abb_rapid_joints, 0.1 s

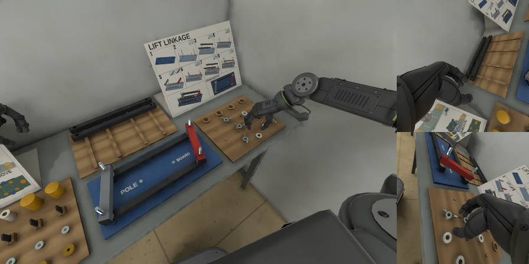R joints 65 85 -78 102 117 -52 -56, 444 -367 76, 0 1 -100, 51 86 1, 33, tips 13 17 104, 20 62 106, 5 62 106, -8 34 55, -18 34 49. L joints 128 70 -123 112 88 -54 24, 515 288 224, 0 0 -100, -95 32 0, 27, tips 12 -19 105, 20 -59 105, 6 -59 106, -8 -34 55, -17 -32 50. Torso joints 655. Base. Head -20 50. Camera 125 -27 541, 60 -22 -76, -34 -94 0
T_ROB_R: MoveAbsJ [65.1,84.9,-78.4,101.6,116.6,-52.3,-55.9], vmax, fine, tool0;
T_ROB_R: g_MoveTo 32.8;
T_ROB_R: Set_thumb [12.8,16.8,104.4];
T_ROB_R: Set_index [19.7,61.9,105.6];
T_ROB_R: Set_middle [5.3,62.5,105.6];
T_ROB_R: Set_ring [-8.2,33.8,54.7];
T_ROB_R: Set_little [-18.4,33.6,49.1];
T_ROB_L: MoveAbsJ [128.4,70.3,-123.2,112.3,88.2,-53.8,24.4], vmax, fine, tool0;
T_ROB_L: g_MoveTo 27.0;
T_ROB_L: Set_thumb [12.3,-19.4,104.6];
T_ROB_L: Set_index [20.0,-59.1,105.4];
T_ROB_L: Set_middle [5.7,-58.8,105.5];
T_ROB_L: Set_ring [-7.9,-34.1,55.2];
T_ROB_L: Set_little [-17.5,-32.4,50.0];
Set_torso [655.5];
Set_base [0.0,0.0,0.0];
Set_head [-20.2,49.8];

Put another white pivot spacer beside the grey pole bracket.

T_ROB_R: MoveAbsJ [62.0,85.9,-79.8,98.5,118.0,-48.1,-58.8], vmax, fine, tool0;
T_ROB_R: g_MoveTo 33.0;
T_ROB_R: Set_thumb [13.1,17.1,104.4];
T_ROB_R: Set_index [19.7,61.9,105.5];
T_ROB_R: Set_middle [5.2,62.5,105.6];
T_ROB_R: Set_ring [-8.2,33.8,55.1];
T_ROB_R: Set_little [-17.4,32.6,50.1];
T_ROB_L: MoveAbsJ [128.4,70.2,-123.2,112.3,88.2,-53.8,24.4], vmax, fine, tool0;
T_ROB_L: g_MoveTo 26.8;
T_ROB_L: Set_thumb [12.5,-19.2,104.6];
T_ROB_L: Set_middle [5.7,-58.1,105.5];
T_ROB_L: Set_ring [-7.9,-34.3,54.7];
T_ROB_L: Set_little [-17.3,-32.3,50.0];
Set_base [0.0,-0.1,0.0];
